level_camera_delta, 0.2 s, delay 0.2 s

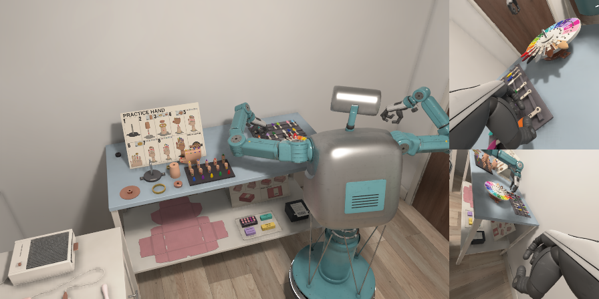R 875 1055 1704, 0 100 0, -81 0 59, 8, tips 17 31 106, 18 63 108, 6 43 74. L 181 1191 1795, 0 100 0, -94 0 -35, 8, tips 18 -30 106, 18 -63 108, 6 -43 74. Base. Camera 1221, -1 58 81, 100 2 0

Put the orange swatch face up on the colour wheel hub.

R500500500500500500501t500500500i500500500m500500500 L505505500500498499501t500501500i500501500m500500500 B500500500
